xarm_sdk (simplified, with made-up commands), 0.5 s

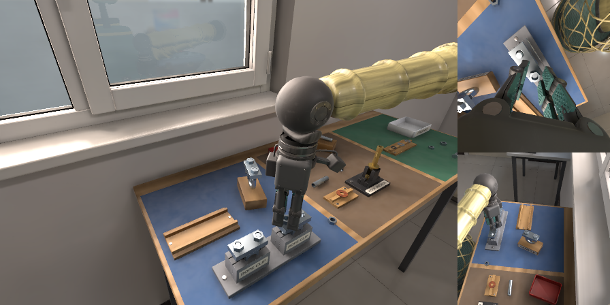R 526 -11 107, -1 0 -100, -75 66 1, 28. Camera 238 228 465, 80 -31 -51, -36 -93 -1
arm.set_servo_cartesian([525.6, -10.9, 107.5, 179.6, -0.5, -131.5])
arm.set_gripper_position(215)

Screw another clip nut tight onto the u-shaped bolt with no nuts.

arm.set_servo_cartesian([525.4, -11.0, 106.6, 179.8, -0.6, -135.1])
arm.set_gripper_position(82)
